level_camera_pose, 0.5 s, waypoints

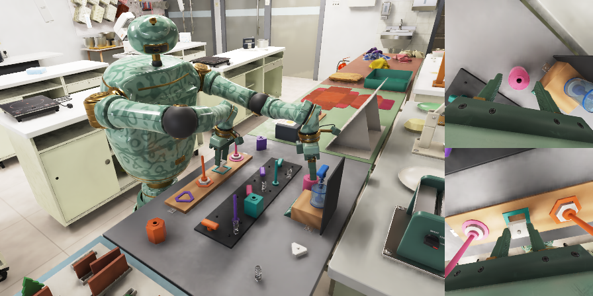R -32 558 977, -13 99 9, -59 0 -81, 36. L 284 531 830, 15 99 -3, -18 0 -98, 67. Base. Camera 616, -2 46 89, 100 5 0
R492640494487599509441500419036 L571633458515599497482500402067 B500500500

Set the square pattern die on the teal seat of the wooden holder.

R492642494487599509441500419031 L571635457516599497482500402067
